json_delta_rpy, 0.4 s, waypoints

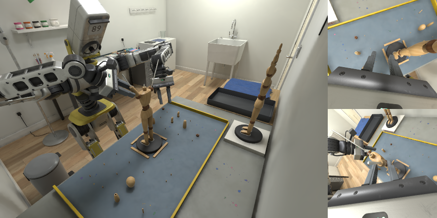R 433 -73 357, 33 72 -62, 71 -62 -34, 28. L 462 121 226, 41 -29 -86, -57 -82 1, 36. Base. Camera 867 -454 643, -49 68 -55, 82 58 -2

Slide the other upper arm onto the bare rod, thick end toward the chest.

{"right": {"position": {"x": -12.7, "y": -28.3, "z": 24.5}}, "left": {"position": {"x": 30.0, "y": 102.5, "z": -116.4}, "rotation": {"roll": 0.4, "pitch": -0.1, "yaw": 3.7}, "grip": 0.32}, "base": {"forward": 0.2, "left": 0.0, "turn_left": 0.0}}
